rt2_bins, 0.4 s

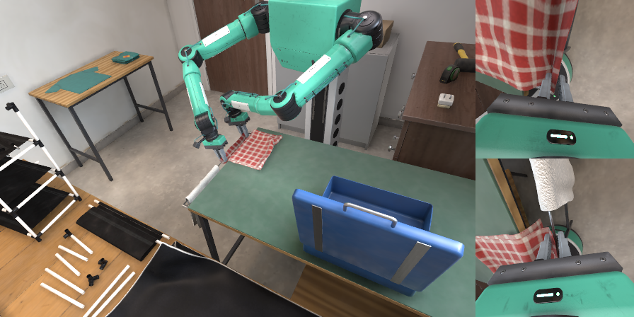R 563 -136 721, -6 31 -95, 20 -93 -31, 15. L 359 -181 721, -7 31 -95, 21 -92 -32, 15. Base. Camera 1196 707 1610, -50 -58 -65, -69 72 -11

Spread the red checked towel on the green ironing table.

0 129 127 132 128 128 128 254 128 127 132 128 128 128 254 128 128 128
